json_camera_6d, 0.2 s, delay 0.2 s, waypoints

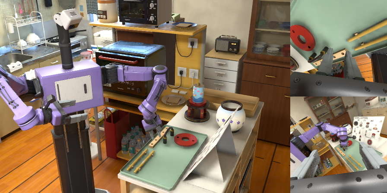R -277 54 1265, 77 -13 62, 58 53 -61, 94. L 57 210 1653, 22 73 65, -93 35 -8, 28. Base. Camera 1000, -2 -91 -41
{"right": {"position": [-0.277, 0.054, 1.265], "rotation": [0.252, -0.838, -0.484, 0.584, 0.531, -0.614], "gripper": 0.094}, "left": {"position": [0.057, 0.210, 1.653], "rotation": [0.283, 0.593, -0.753, -0.935, 0.347, -0.078], "gripper": 0.028}, "base": [0.000, 0.000, 0.000]}

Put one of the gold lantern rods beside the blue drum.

{"right": {"position": [-0.278, 0.054, 1.265], "rotation": [0.252, -0.838, -0.485, 0.584, 0.531, -0.614], "gripper": 0.094}, "left": {"position": [0.008, 0.267, 1.594], "rotation": [-0.022, 0.695, -0.719, -0.978, 0.134, 0.160], "gripper": 0.028}, "base": [0.000, 0.000, 0.000]}
